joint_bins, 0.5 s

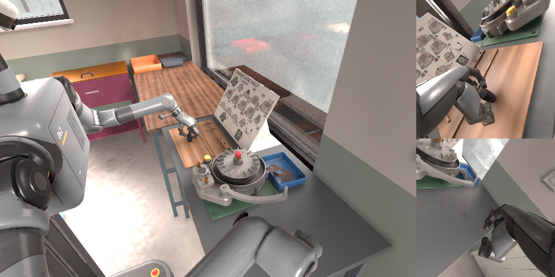R joints 5 69 -13 108 68 -54 -2, 553 -379 132, -1 -2 -100, 91 42 -1, 7, tips 17 30 107, 25 63 109, 6 44 75, -13 41 66. L joints -2 42 2 100 62 -66 -35, 511 389 31, -1 0 -100, -80 60 1, 20, tips 17 -21 107, 26 -71 109, 6 -44 75, -13 -40 67. Torso joints 761. Base. Camera 312 -575 702, 24 78 -58, 93 -35 -8

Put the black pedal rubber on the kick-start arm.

128 128 128 128 128 128 128 20 128 128 128 128 128 128 128 128 128 128 128 128 128 128 128 128 128 128 128 34 128 124 128 128 133 128 128 128 128 128 128 128 128 128 128 128
